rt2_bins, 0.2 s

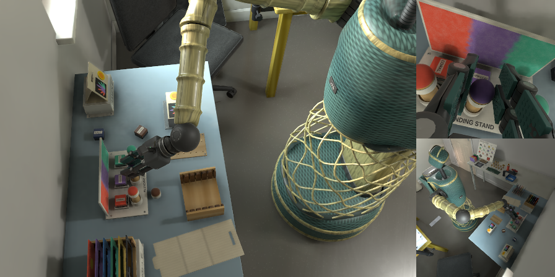R 906 149 107, 79 -4 -61, -6 -100 0, 30. Camera 763 769 1240, -9 -51 -85, -98 18 -1

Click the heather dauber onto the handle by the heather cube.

0 128 128 125 128 128 128 206
